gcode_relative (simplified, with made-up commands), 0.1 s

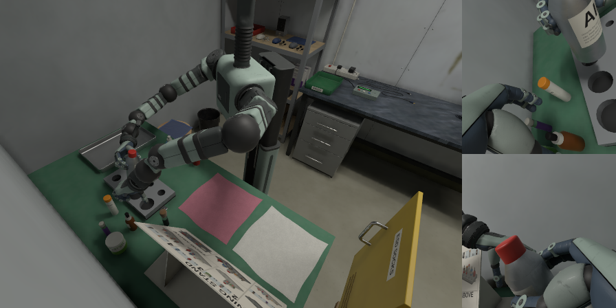R 534 132 183, -43 88 -20, 86 46 22, 40, tips 15 14 105, 20 67 105, 5 67 105, -9 36 47. L 551 270 150, 0 0 -100, -86 50 0, 77, tips 12 5 105, 20 -84 105, 5 -84 106, -8 -34 56. Base. Camera 435 806 801, -30 -67 -68, -93 37 4

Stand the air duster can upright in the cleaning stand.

T1 G91 G1 X2.6 Y2.5 Z-0.3 A-0.1 B3.1 C-2.8 S25.8
T1 M100 (thumb) -1.4 -0.1 0.0
T2 G91 G1 X0.0 Y0.0 Z0.0 A0.0 B0.0 C0.0 S76.3
